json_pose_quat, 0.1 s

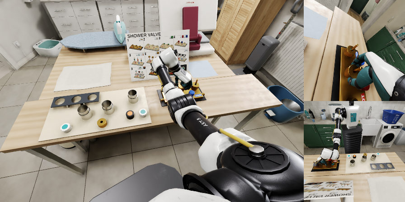R 492 -493 64, 0 0 -100, -72 -70 0, 38, tips 15 20 124, 24 73 125, 6 73 125, -10 43 56, -22 42 51. Base. Camera 83 -42 630, 54 -32 -78, -48 -88 2
{"arm": {"position": [0.492, -0.493, 0.064], "rotation": [0.001, 0.921, -0.389, -0.001], "gripper": 0.038, "thumb": [0.015, 0.020, 0.124], "index": [0.024, 0.073, 0.125], "middle": [0.006, 0.073, 0.125], "ring": [-0.010, 0.043, 0.056], "little": [-0.022, 0.042, 0.051]}, "base": [0.000, 0.000, 0.000]}

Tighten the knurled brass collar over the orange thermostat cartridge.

{"arm": {"rotation": [0.000, 0.898, -0.441, -0.001], "gripper": 0.023, "thumb": [0.016, 0.030, 0.122], "index": [0.023, 0.069, 0.124], "middle": [0.006, 0.068, 0.123], "ring": [-0.010, 0.044, 0.055]}}
